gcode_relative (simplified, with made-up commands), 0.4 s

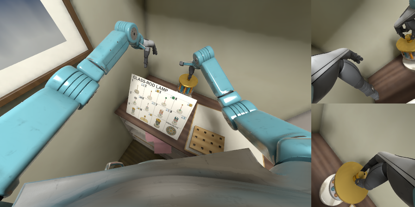R 599 -304 251, 0 0 -100, 91 -41 0, 9, tips 15 29 124, 16 63 125, 7 44 68. L 656 -57 355, 10 -11 -99, -80 58 -15, 96, tips 15 12 123, 21 -106 124, 4 -106 125. Base. Camera 99 -10 702, 57 -8 -82, -14 -99 0

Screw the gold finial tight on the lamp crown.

T1 G91 G1 X-0.3 Y-1.2 Z0.3 A-0.1 B0.0 C-44.7 S0.0
T1 M100 (middle) 0.1 0.1 -3.2
